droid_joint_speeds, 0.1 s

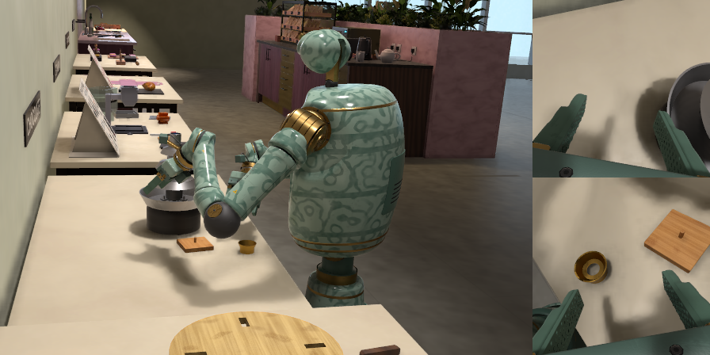R joints 41 22 -63 122 82 -85 6, 304 72 106, -7 69 -72, 99 11 0, 83. L joints 32 41 -27 131 61 -113 80, 502 244 187, 71 0 -71, 0 -100 0, 70. Torso joints 345. Base. Camera -492 1874 708, 36 -90 -24, -92 -38 5

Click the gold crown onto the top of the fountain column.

[0.04, -0.26, -0.24, -0.39, 0.30, 0.01, -0.70, 0.25, 0.00, 0.00, 0.00, 0.00, 0.00, -0.01, 0.01, 0.36, 0.000, 0.000, 0.000, 0.00]
